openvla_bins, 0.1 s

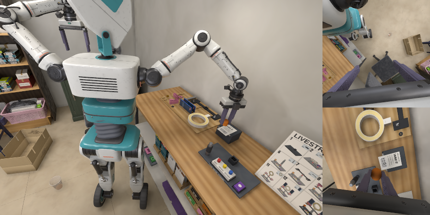R 392 90 880, -7 83 56, 99 0 12, 35. L -555 -390 960, -6 83 56, -100 -6 -2, 128. Base. Camera 720, 6 -83 -56

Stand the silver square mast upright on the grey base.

122 131 123 128 129 129 55 128 128 128 128 128 128 255 128 128 128
